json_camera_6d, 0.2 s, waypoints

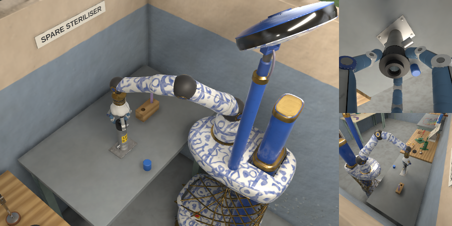R -236 49 1672, -5 68 73, 97 22 -13, 50, tips 0 -34 147, 29 10 145, -26 21 146. Base. Camera 1462, 4 -68 -73
{"arm": {"position": [-0.236, 0.049, 1.672], "rotation": [0.250, -0.702, 0.667, 0.967, 0.216, -0.135], "gripper": 0.050, "thumb": [0.000, -0.034, 0.147], "index": [0.029, 0.010, 0.145], "middle": [-0.026, 0.021, 0.146]}, "base": [0.000, 0.000, 0.000]}

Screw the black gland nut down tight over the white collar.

{"arm": {"position": [-0.237, 0.049, 1.672], "rotation": [0.249, -0.703, 0.667, 0.967, 0.215, -0.135], "gripper": 0.064, "thumb": [0.000, -0.042, 0.146], "index": [0.037, 0.019, 0.145], "middle": [-0.034, 0.022, 0.146]}, "base": [0.000, 0.000, 0.000]}
